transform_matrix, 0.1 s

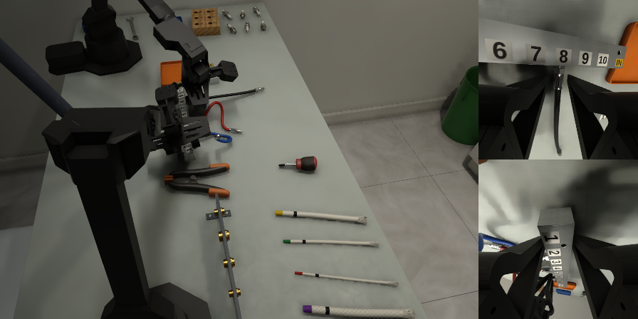R 212 -41 22, 22 38 -90, -98 13 -18, 30. L 269 123 28, -4 34 -94, 5 94 33, 23. Camera 151 -651 672, 20 62 -76, 95 -32 0
right matrix: -0.045 -0.975 0.217 0.212 -0.915 0.127 0.382 -0.041 -0.400 -0.181 -0.898 0.022; gripper: 0.030
left matrix: -0.998 0.048 -0.040 0.269 0.031 0.941 0.336 0.123 0.054 0.334 -0.941 0.028; gripper: 0.023

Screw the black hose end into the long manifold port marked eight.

right gripper: 0.026
left gripper: 0.012
